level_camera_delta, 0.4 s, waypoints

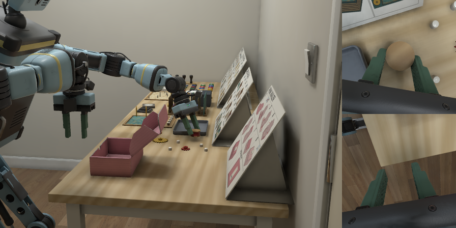R -282 361 1208, 0 100 -1, 99 0 -14, 40. L 96 494 1696, 37 88 -30, -63 0 -77, 41. Base. Camera 533, 0 24 97, 100 0 0

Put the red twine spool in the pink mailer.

R500500500 L500408501500500500494
